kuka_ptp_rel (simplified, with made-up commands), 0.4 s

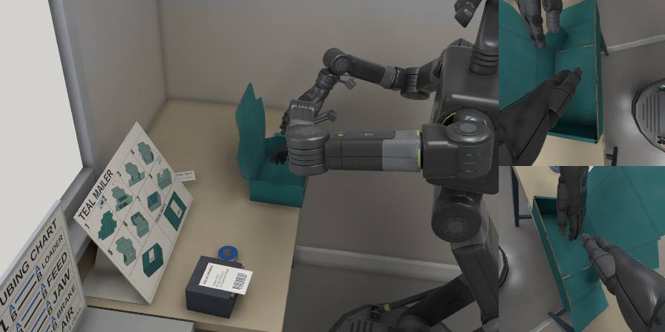R joints 22 48 -17 113 62 -84 -11, 407 -268 958, -11 -10 -99, 72 68 -14, 30, tips 55 104 74, 27 143 97, 4 153 102, -18 145 98, -40 122 85. L joints 81 6 -102 83 76 -65 27, 407 -70 910, -25 33 -91, -54 73 41, 29, tips 56 -104 74, 27 -143 96, 4 -153 102, -17 -145 97, -40 -123 85. Torso joints 383. Base. Camera 172 1255 1901, 23 -78 -59, -96 -29 1

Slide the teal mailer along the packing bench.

R: PTP_REL {A1 0.07, A2 -0.07, A3 -0.10, A4 0.15, A5 -0.14, A6 -0.10, A7 0.19}
R: GRIP(29.0)
L: PTP_REL {A1 -3.71, A2 -4.63, A3 -1.79, A4 -3.67, A5 -2.64, A6 0.58, A7 2.21}
L: GRIP(30.0)
